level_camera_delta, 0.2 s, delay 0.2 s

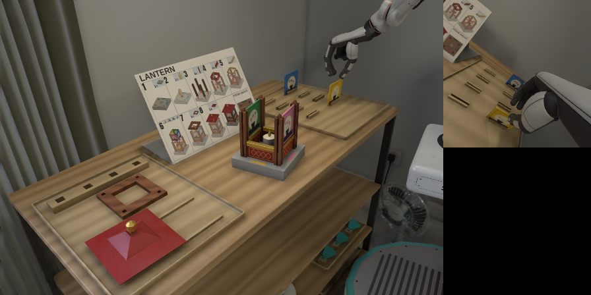R 431 448 1357, -10 99 9, -70 -14 70, 20, tips 21 46 177, 34 87 178, 9 87 178, -14 57 93, -30 55 85. Base. Camera 585, -3 49 87, 100 6 0

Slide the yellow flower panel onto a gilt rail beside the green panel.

R499521499500500500501t500500500i500501500m500501500r500500500l500501500
